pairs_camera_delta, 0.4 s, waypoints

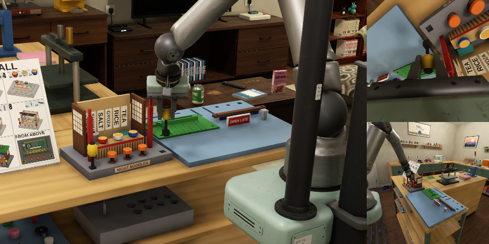R -48 -21 1672, -6 76 65, -100 0 -9, 24. Base. Camera 701, 4 -94 -35

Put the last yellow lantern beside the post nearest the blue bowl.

position x=-9 y=+36 z=+0 rotation rx=-0.1 ry=-0.1 rz=+0.1 grip=-10 | base forward=+0 left=+0 turn_left=+0.0
